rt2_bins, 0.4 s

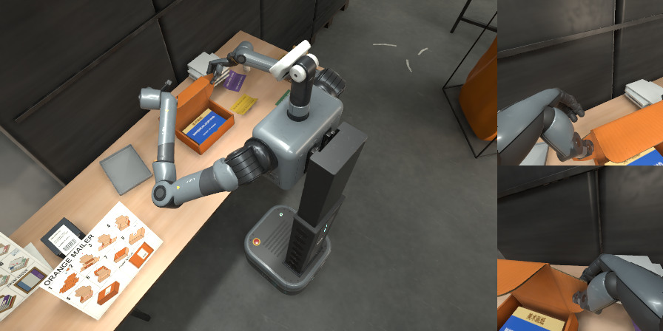R 650 -147 1071, -6 71 -70, 100 4 -5, 0, tips 17 39 123, 24 53 125, 6 54 124, -13 53 120. L 637 138 1179, 2 -42 -91, -100 -4 0, 45, tips 17 -16 123, 26 -77 125, 6 -78 125, -15 -78 121. Base. Camera -306 580 2237, 37 -36 -86, -74 -67 -4

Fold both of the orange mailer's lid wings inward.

0 128 128 128 128 128 128 254 128 128 128 128 128 128 128 128 128 128 128 128 131 172 96 77 131 128 152 128 124 128 128 131 128 128 130 128 128 130 128 128 128 128
